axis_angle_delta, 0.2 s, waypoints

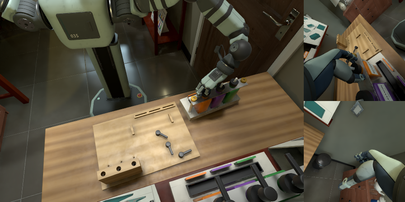R 476 -328 1239, 1 0 -100, 96 -29 0, 81, tips 13 -10 103, 18 89 104, 3 90 105, -11 90 102. L 403 509 941, -1 0 -100, -48 88 0, 46, tips 12 -9 104, 20 -68 105, 6 -67 105, -8 -34 55. Base. Camera 812 277 1536, -54 1 -84, 7 100 -3

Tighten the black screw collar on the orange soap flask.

right position: -0.1 -0.1 0.0; rotation: 0.79 -0.60 0.10 0.1
left position: 0.0 0.0 0.1; rotation: 0.00 -0.02 1.00 26.9; gripper: 4.1; thumb: 0.0 -0.3 0.0; index: 0.0 0.1 0.0; middle: 0.0 0.1 0.0; ring: 0.0 0.0 0.0
base: 0.0 0.0 0.0
